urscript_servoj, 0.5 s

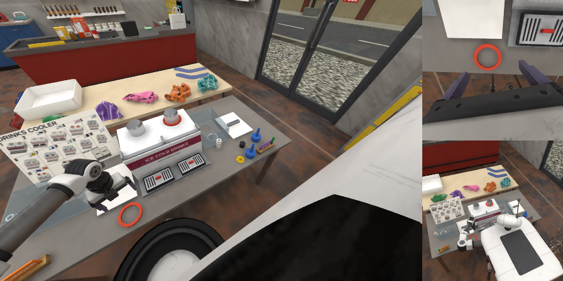R joints -85 95 102 121 93 77 129, 613 178 148, 1 1 -100, 26 -97 -1, 110. Torso joints 672. Base. Camera 237 -40 742, 58 -34 -74, -51 -86 0
servoj([-1.4776, 1.6497, 1.7858, 2.1133, 1.6255, 1.3445, 2.2439])
rq_move(0)
set_torso([0.672])
set_base([0.000, 0.000, 0.0000])

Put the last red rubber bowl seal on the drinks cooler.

servoj([-1.5016, 1.5343, 1.9737, 2.0499, 1.8075, 1.2341, 2.2803])
set_torso([0.671])
